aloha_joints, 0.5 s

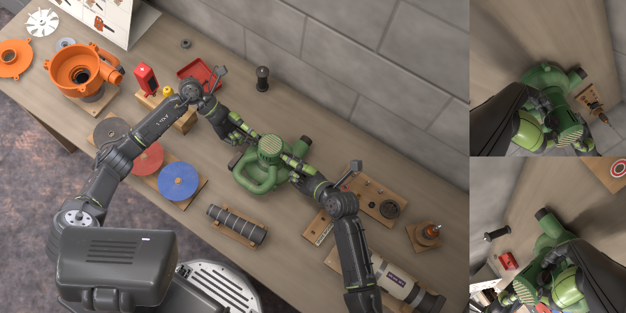R joints 45 41 -52 97 88 -49 116, 521 -41 145, 8 100 -1, 36 -3 -93, 31, tips 15 24 124, 24 70 125, 6 70 125, -10 40 64, -21 39 59. L joints 41 25 -27 79 -93 85 -72, 528 67 144, -8 -100 1, -10 1 100, 31, tips 15 -24 124, 24 -70 125, 6 -70 125, -10 -41 65, -22 -40 58. Torso joints 446. Base. Camera 93 -218 1363, 27 23 -93, 54 -84 -5
[0.711, 0.443, -0.470, 1.379, -1.618, 1.490, -1.254, 0.33, 0.015, -0.024, 0.124, 0.024, -0.070, 0.125, 0.006, -0.070, 0.125, -0.010, -0.041, 0.065, -0.022, -0.040, 0.058, 0.781, 0.713, -0.916, 1.686, 1.541, -0.855, 2.030, 0.32, 0.015, 0.024, 0.124, 0.024, 0.070, 0.125, 0.006, 0.070, 0.125, -0.010, 0.040, 0.064, -0.021, 0.039, 0.059, 0.446, 0.000, 0.000, 0.000]

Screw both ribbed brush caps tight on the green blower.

[0.993, 0.320, -0.649, 0.842, -1.366, 1.868, -0.868, 0.33, 0.015, -0.023, 0.124, 0.024, -0.070, 0.125, 0.006, -0.070, 0.124, -0.010, -0.040, 0.066, -0.022, -0.039, 0.059, 0.582, 0.746, -0.916, 1.785, 1.198, -0.300, 1.614, 0.33, 0.016, 0.023, 0.124, 0.025, 0.069, 0.125, 0.006, 0.070, 0.125, -0.010, 0.040, 0.066, -0.021, 0.039, 0.059, 0.446, 0.000, 0.000, 0.000]
